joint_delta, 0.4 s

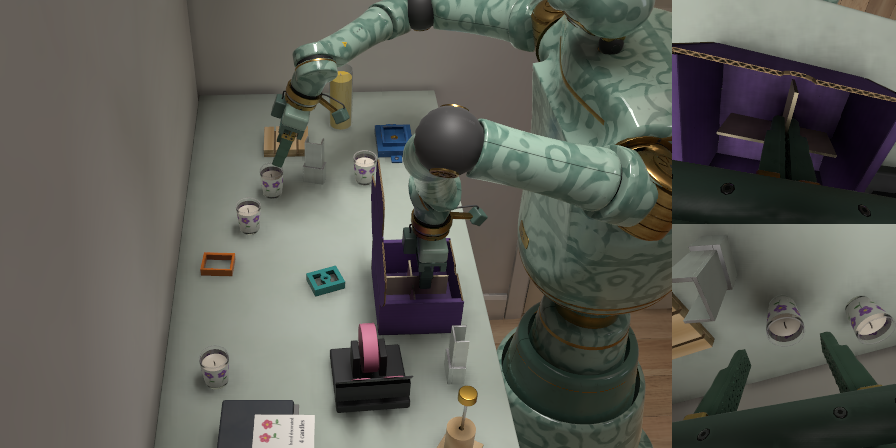R joints 83 46 -82 93 -143 90 -151, 589 -267 114, 34 -3 -94, 12 99 1, 70. L joints 122 4 -138 122 100 -45 119, 340 64 56, 1 0 -100, 2 100 0, 2. Torso joints 321. Base. Camera 571 1191 1170, -5 -76 -65, -100 6 0

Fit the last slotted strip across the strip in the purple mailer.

R500499500498500499500500 L467513509490478475515498 B500500500
